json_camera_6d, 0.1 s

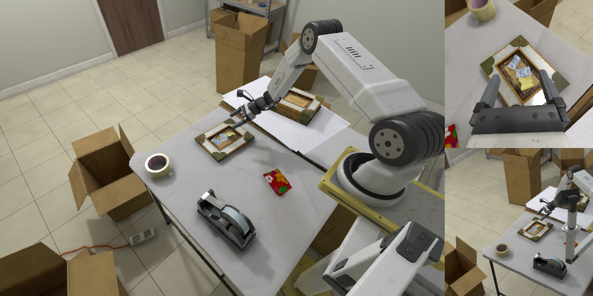R 51 -123 945, -80 45 39, -11 -76 64, 68. Camera 763, 0 -65 -76
{"arm": {"position": [0.051, -0.123, 0.945], "rotation": [-0.585, -0.474, -0.659, -0.114, -0.756, 0.645], "gripper": 0.068}}

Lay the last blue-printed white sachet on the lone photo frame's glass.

{"arm": {"position": [0.061, -0.136, 0.932], "rotation": [-0.573, -0.478, -0.665, -0.120, -0.754, 0.646], "gripper": 0.068}}
